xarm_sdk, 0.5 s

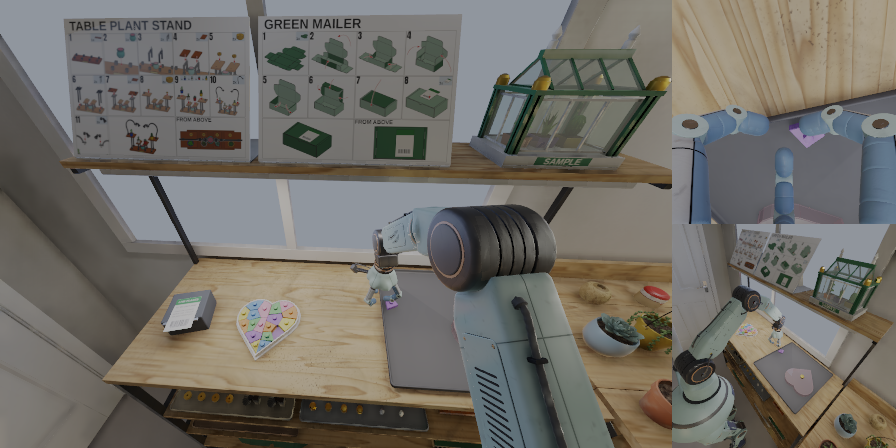R 542 101 71, -1 0 -100, 72 -69 -1, 32, tips 0 -24 132, 21 12 132, -21 12 132. Base. Camera 57 215 722, 81 5 -58, 6 -100 0
arm.set_servo_cartesian([542.0, 101.0, 71.0, -179.7, 0.1, 46.0])
arm.set_gripper_position(190)
arm.move_thumb(0.0, -23.6, 132.5)
arm.move_index(20.7, 11.8, 132.0)
arm.move_middle(-21.0, 12.2, 132.2)
base.move(0.0, 0.0, 0.0)

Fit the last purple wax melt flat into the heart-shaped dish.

arm.set_servo_cartesian([558.4, 38.4, 45.6, -180.0, 0.5, 45.0])
arm.set_gripper_position(192)
arm.move_thumb(0.0, -24.3, 131.9)
arm.move_index(20.8, 11.8, 132.0)
arm.move_middle(-21.1, 12.4, 132.1)
base.move(0.0, -0.1, 0.0)
